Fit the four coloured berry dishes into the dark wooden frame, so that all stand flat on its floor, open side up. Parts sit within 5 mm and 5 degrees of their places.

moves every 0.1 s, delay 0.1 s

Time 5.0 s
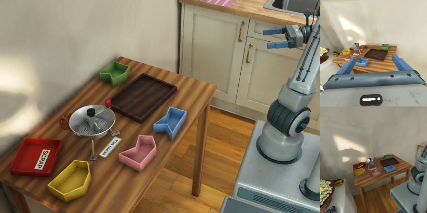C540 R598680564402517509510507599110e624615498

hold
B505500497
B519500489
B534499479
B543499472
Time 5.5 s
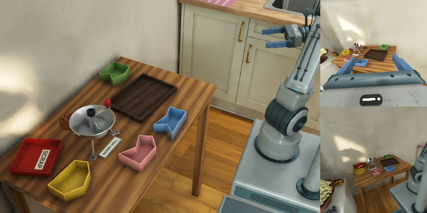C540 R596680566402517510512507599110e622615499

B540499474
B527499484
hold
hold
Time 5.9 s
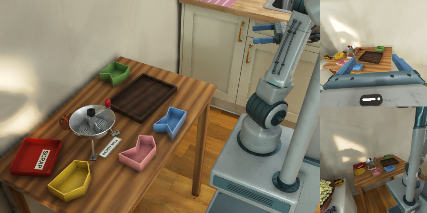C540 R588680574403517517518507598110e609615506

hold
hold
hold
hold
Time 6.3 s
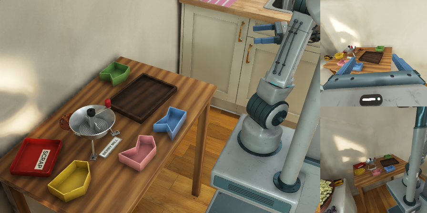C540 R589680574403517516518507598110e609615506

hold
R499501500
R495502500499498499500
R490505500497496498500
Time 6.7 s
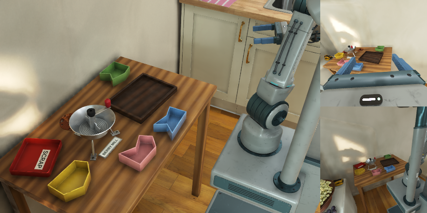C540 R589680574403517516518507598110e609615506

R483508499496495497500
R478512498495493495500
R472514497494491493500
R467517495492489492500
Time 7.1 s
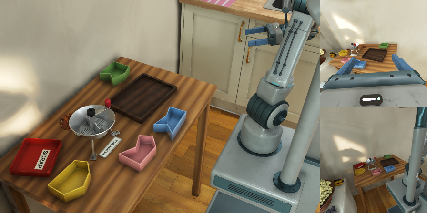C540 R581684573403523506509513599110e608615507

R462520492492488491500
R459522489492486489500
R457524486493485487500
R455525483494484485500
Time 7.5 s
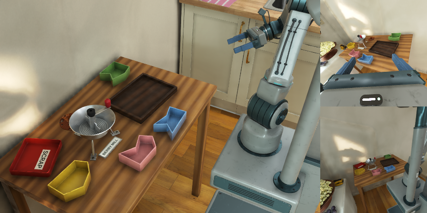C540 R565693570408536485493524597110e605615511

R454526479495483484500
R454527476497482483500
R455527473499482483500
R456527470502482483500
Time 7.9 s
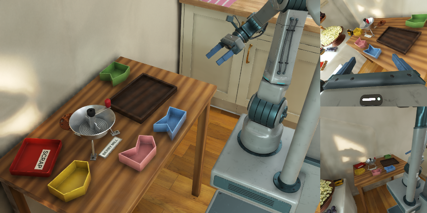C540 R548702562423552463478533592110e600616516

R458526467504482483500
R459525466506483484500
R460523465509483486500
R462521464510483488500
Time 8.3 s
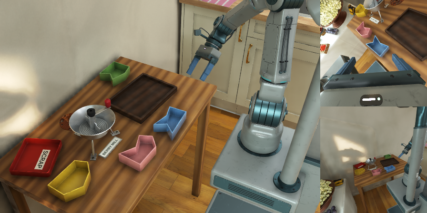C540 R527715546453572449462536585110e592616519

R463519462511483490500
R464517462512484493500
R466514460513484496500
R468512459513485498500
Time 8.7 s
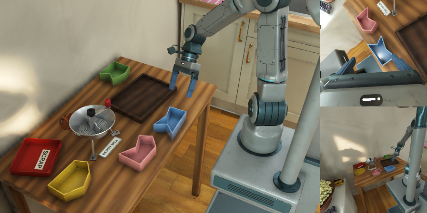C540 R512723530476585453446528579110e583616519

R470510459512486500500
R472508459510486501500
R475505459509487503500
R477504460508489504500
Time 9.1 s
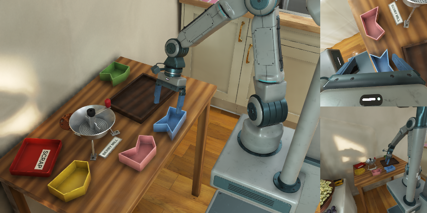C540 R500727512485592464430516570110e575616516

R481502461507490504500e489501494
R484502465505491504500
R487501469504492505500
R490500473503493504500
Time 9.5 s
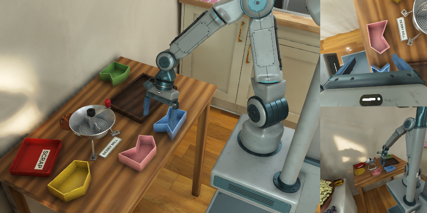C540 R493728498484594470421506561110e570616513

R492499479502495503500
R495500486501497502500
R498500492500498502500
R499500496500499501500
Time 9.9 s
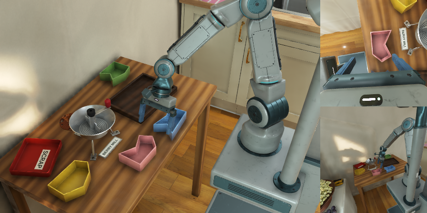C540 R489728488482594472416500554110e567616510

hold
hold
hold
R498513496500500500460
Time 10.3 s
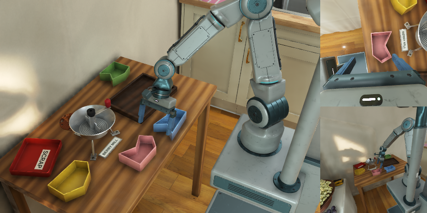C540 R489728488482594472416500554110e567616510

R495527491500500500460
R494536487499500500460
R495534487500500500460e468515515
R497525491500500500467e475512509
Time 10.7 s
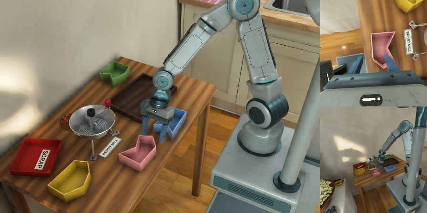C540 R487739484482594472416500554051e559620515

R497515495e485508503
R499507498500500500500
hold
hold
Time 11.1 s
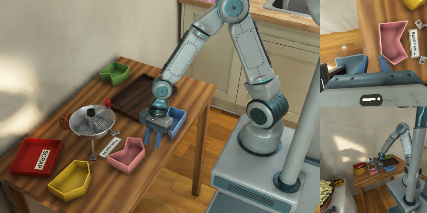C540 R486745482482594472416500554032e552624517

hold
R485497496500499500500
R469494493
R460496491499499500500
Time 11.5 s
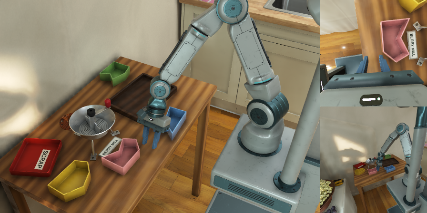C540 R484745481482594472416500554032e550624517

R462499491499499501500
R472502494
R484505496
hold
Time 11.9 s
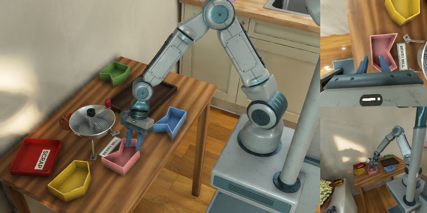C540 R469745478483594470415501552032e541629516

R499501500
hold
hold
R504509496
R508518492500501500500
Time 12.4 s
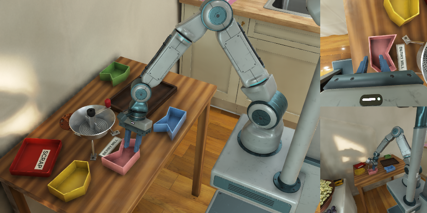C540 R468745477482594470415500552032e539630516

R505523491
R500520493
R498516495
R498510497
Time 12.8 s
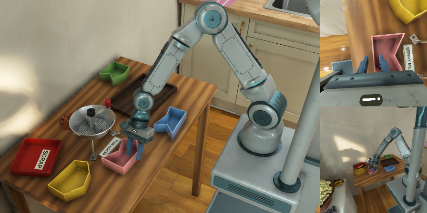C540 R470753474482594471415500553032e535633515

R499505499
hold
R500500500
R500499500500500500468
